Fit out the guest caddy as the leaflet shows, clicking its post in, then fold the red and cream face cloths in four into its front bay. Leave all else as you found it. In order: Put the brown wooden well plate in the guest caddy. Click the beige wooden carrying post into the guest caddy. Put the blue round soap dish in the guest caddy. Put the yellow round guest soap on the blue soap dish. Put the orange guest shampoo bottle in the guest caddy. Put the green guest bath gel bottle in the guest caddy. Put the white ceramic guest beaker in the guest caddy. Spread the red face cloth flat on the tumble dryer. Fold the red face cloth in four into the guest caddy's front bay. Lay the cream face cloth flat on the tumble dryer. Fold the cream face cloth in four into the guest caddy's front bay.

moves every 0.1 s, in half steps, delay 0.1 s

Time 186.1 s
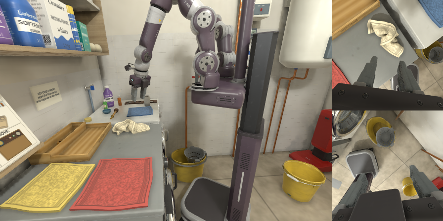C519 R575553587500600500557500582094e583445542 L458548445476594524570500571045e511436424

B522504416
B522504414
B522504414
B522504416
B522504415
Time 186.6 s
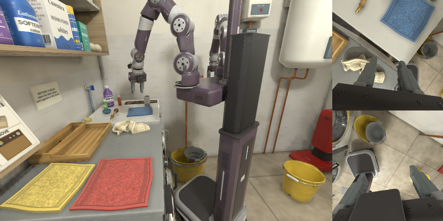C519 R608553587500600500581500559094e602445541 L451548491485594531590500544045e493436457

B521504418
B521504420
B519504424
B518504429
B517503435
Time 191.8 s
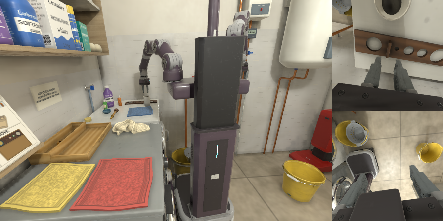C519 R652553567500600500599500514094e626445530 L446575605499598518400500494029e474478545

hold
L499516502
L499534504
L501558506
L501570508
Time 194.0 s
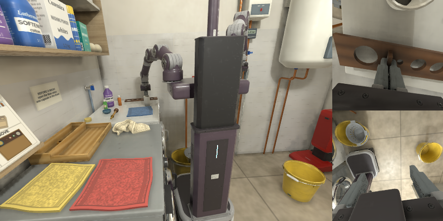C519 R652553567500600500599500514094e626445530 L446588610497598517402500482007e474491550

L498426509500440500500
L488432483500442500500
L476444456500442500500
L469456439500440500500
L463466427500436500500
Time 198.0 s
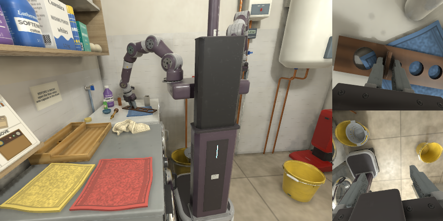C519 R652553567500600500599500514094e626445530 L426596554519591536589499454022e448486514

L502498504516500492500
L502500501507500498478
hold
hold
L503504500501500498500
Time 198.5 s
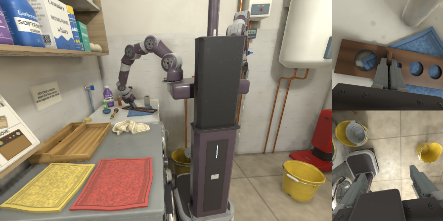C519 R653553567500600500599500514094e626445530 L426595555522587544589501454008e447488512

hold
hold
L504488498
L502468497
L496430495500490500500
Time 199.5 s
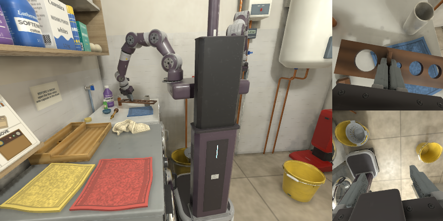C519 R653553567500600500599500514094e626445530 L422574545511587548597500478007e453467501

L467488369500444500500
L468496367497444500500
L469500369498444499500
L470502371498446499500
L465502371497446500500
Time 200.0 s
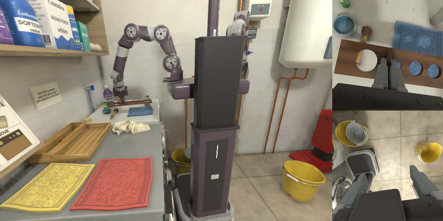C519 R652553567500600500599500514094e626445530 L415572515489586549598500522007e455463485

L464502369497444500500
L464502369498444499500
L462500368498444499500
L459498368497444500500
L457496369497444500500
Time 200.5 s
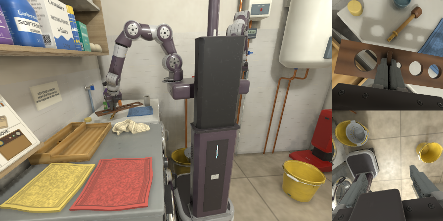C519 R652553567500600500599500514094e626445530 L404573478466587537572499569007e457464465

L455494370499444502500
L453492371499444502500
L451490372497446500500
L448488370497444500500
L447486372497444500500
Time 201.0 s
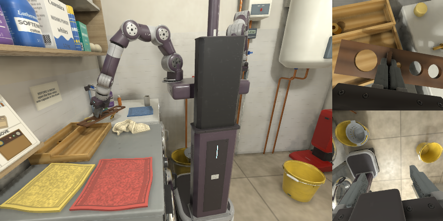C519 R652553567500600500599500514094e626445530 L393572445453587516531499595007e455466453

L444484372498444503500
L444486389498458503500
L445488418499476502500
L448492453497490500500
L453494482
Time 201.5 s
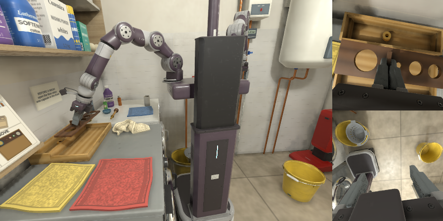C519 R652553567500600500599500514094e626445530 L381570419451587499497499600007e450470445

L471494498
hold
hold
hold
hold
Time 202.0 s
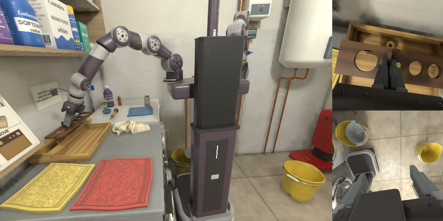C519 R652553567500600500599500514094e626445530 L375569417451587497496501600007e447473445

hold
hold
L500496503502500501500
hold
hold
L502498501
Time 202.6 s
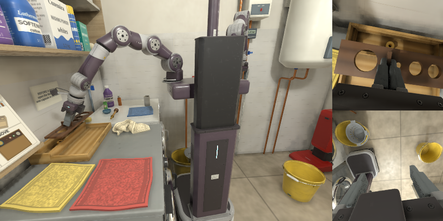C519 R652553567500600500599500514094e626445530 L374569417450587498496500600007e447473445

hold
L496502499500500503500
L481508495501500506500
L461518488503500512500
L441528482504498518500
L437534480504498521500
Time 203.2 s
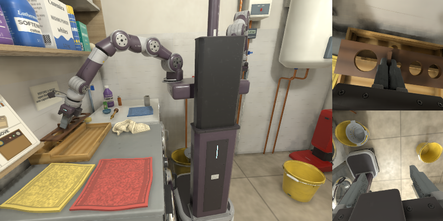C519 R652553567500600500599500514094e626445530 L367573414444583499495498600007e444481443

L447534484504500518500
L466528489503500512500
L485524493
L497518498
L504512498
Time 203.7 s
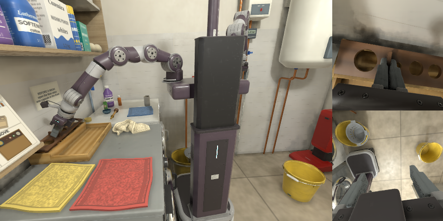C519 R652553567500600500599500514094e626445530 L359581411437578501496495600007e442495441

L506506499499500502500
L506506499497500500500
L504508501496498499500
L504510501495498496500
L502510504496500492500
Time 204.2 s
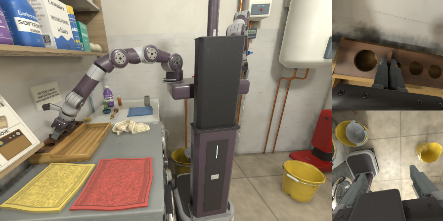C519 R652553567500600500599500514094e626445530 L359584411438578498495498600007e441497441

L499510504500502487500
L498512503501500483500
L496510502499500482500
L496508502499500484500
L497504500501500488500
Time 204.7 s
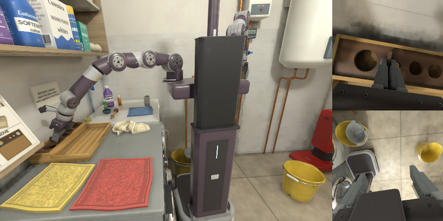C519 R652553567500600500599500514094e626445530 L358587411450587498495499600007e438502442

L498504499500500493500
hold
hold
hold
L500500500500500500514
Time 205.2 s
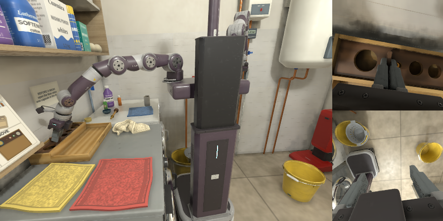C519 R653553567500600500599500514094e626445530 L358587411453588498495499600007e438504443

L502498501
hold
L502494501
L506484502
L510468503
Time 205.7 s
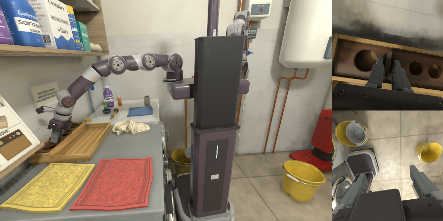C519 R652553567500600500599500514094e626445530 L358587411453588498495499600021e438503443

L518446509498502499500
L526432522497508498504
L532436560489520494500
L539454600481534488503
L539468623478540486500
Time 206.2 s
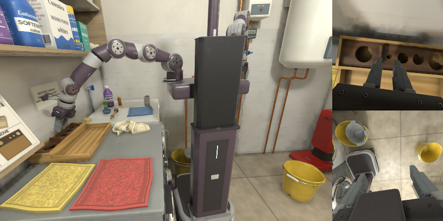C519 R652553567500600500599500514094e626445530 L365573423456590497508507599028e440480449

L538478625478540486500
L538486622480540487500
L538492625481542485500
L537498623481542485500
L537500626478542486503
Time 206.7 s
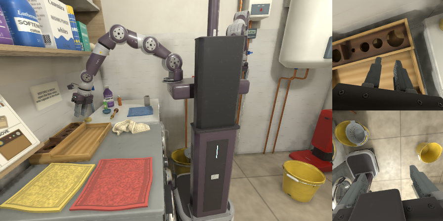C519 R652553567500600500599500514094e626445530 L373570451464593494540521589028e441468464

L538506625478542486500
L538510625478542486500
L538512622480540487500
L538512622480540487500
L538512622481540485500
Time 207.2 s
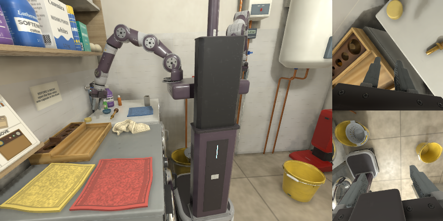C519 R652553567500600500599500514094e626445530 L383573486472595486574531560031e442464490

L536512621481540485500
L537512619480540487500
L537512619480542487500
L536512618480540487500
L532512613481538488500
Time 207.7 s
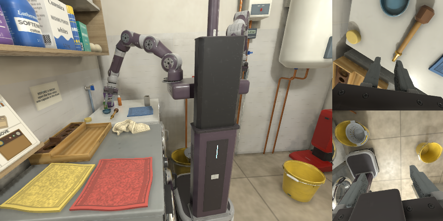C519 R652553567500600500599500514094e626445530 L391576517477595477593528523031e445469512

L528510589484530491500
L519506557490520493500
L509502527495510496500
L504500508
hold
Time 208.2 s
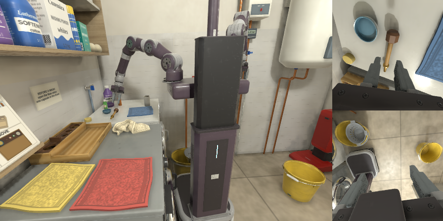C519 R652553567500600500599500514094e626445530 L396578532478593472597524505031e448474522

hold
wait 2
L500498497
L499498494
hold
hold
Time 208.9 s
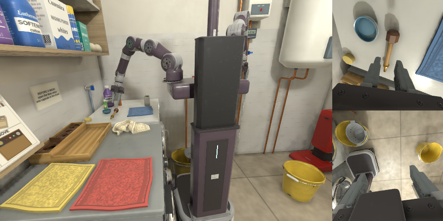C519 R652553567500600500599500514094e626445530 L395578531478593472597524506031e448474522

hold
L499514494500502500500
L497532490
L494556485
L489568482503500500500
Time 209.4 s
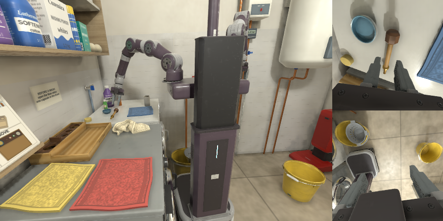C519 R652553567500600500599500514094e626445530 L395582530478593472597524505031e447477522

L489568482
L489556484
L494540488
L496524492
L500510497
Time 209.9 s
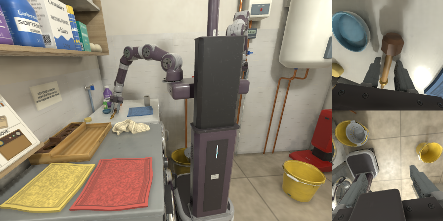C519 R652553567500600500599500514094e626445530 L392598526478594473597524505031e442490521

L501502498502502501468
L501502498
L500502497500500500500
hold
hold
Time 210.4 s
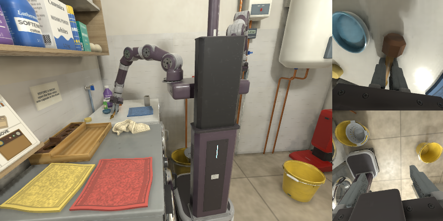C519 R652553567500600500599500514094e626445530 L392598526478594474597524505014e442490521

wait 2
L501486498
L502470494498498499500
L510454477505492494500
L522448451512482484500
L536448419523470473500
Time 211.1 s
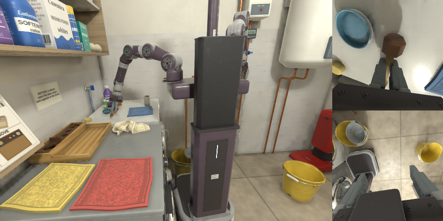C519 R652553568500600500599500514094e626445530 L392593525480594474597523507014e442485519

L543448397534460465500
L538450393540458470500
L526452399544460478500
L508450400547462488500
L488448400548460496500
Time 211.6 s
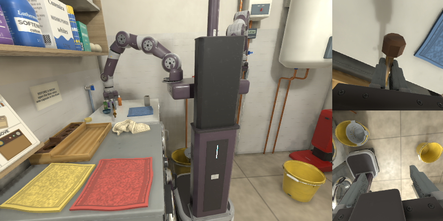C519 R652553567500600500599500514094e626445530 L402580499507600506590491542014e440467487

L464446402549458505500
L446446406547456514500
L432448411541456522500
L427454417534456528500
L428458413527454533500
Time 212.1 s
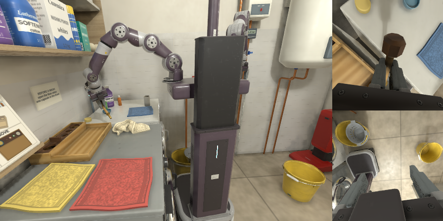C519 R652553567500600500599500514094e626445530 L389566475486588545572478566014e443466461

Re500502500 L436462409523454535500e517500438
L444468402517450538500
L453474396509448537500
L468482393501448536500
L478488393497448533500
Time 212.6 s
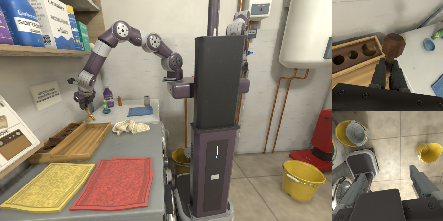C519 R652553567500600500599500514094e626445530 L374558450441569542545485588014e449467447

L485494388491444531500
L487498382487440527500
L483506397487448520500
L475512423487462513500
L468518460492478507500
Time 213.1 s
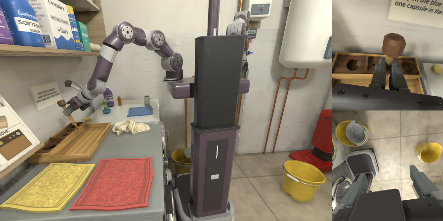C519 R652553567500600500599500514094e626445530 L370557423416554506506497600014e452471443

L467518487
L479512501
hold
hold
hold
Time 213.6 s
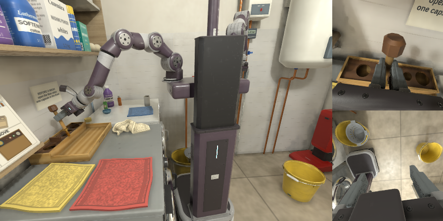C519 R652553567500600500599500514094e626445530 L364560417414551496496501600014e449477443

hold
L500498503
L499498504
L501498506
L501498506
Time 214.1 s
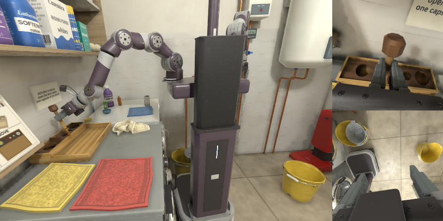C519 R652553567500600500599500514094e626445530 L364560418414551496496501600014e449477443

hold
hold
hold
L493496500500500507500
L484496498499500514500
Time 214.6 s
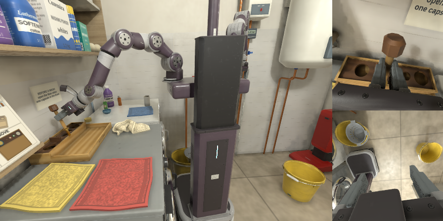C519 R652553567500600500599500514094e626445530 L363560418413550496496501600014e449477443

L472498497500500523500
L466502495500500530500
L471510495499500527500
L482518497500500520500
L493522500
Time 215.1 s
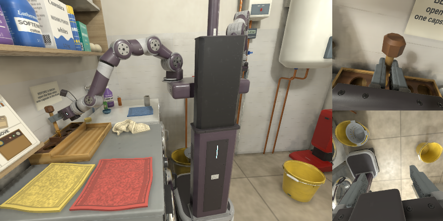C519 R652553567500600500599500514094e626445530 L356562417405532497496500600014e446489442

L499524502499500504500
L502524501
L503524500
L503514500
L502512501
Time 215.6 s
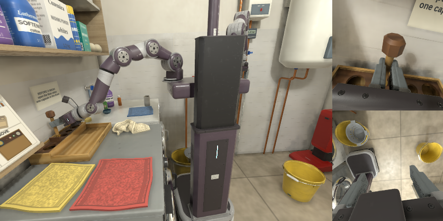C519 R652553567500600500599500514094e626445530 L356568417405530497497500600014e445496441

L500504500
hold
hold
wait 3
L504496498
hold
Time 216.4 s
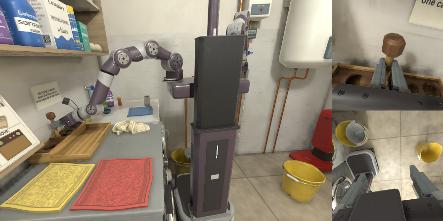C519 R652553567500600500599500514094e626445530 L356569417405530497497500600014e445497441

hold
L501498498
hold
L501500498
L501504498
L501510498
Re500502500 L501514498e491510496
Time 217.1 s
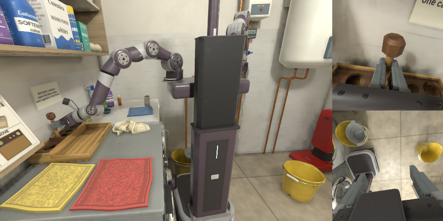C519 R652553567500600500599500514094e626445530 L356570417405530497497500600014e445498441

L501516498e492512497
L501516498e496514499
L503522500e496518499
L501526498
L500530500
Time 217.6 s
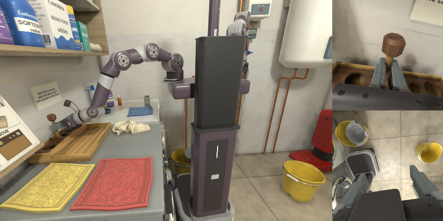C519 R653553567500600500599500514094e626445529 L356571417404527497497500600014e444500440

L500530497
L500532497
hold
hold
hold
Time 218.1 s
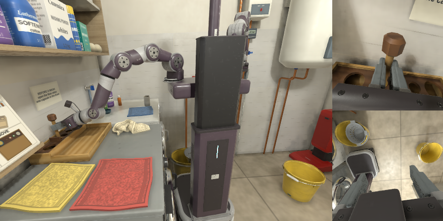C519 R653554568500600500599500514094e626445529 L356572417404526497497500600014e444501440

L500522497
L500514497
L500504497
L500494497
L500490497
L500488497
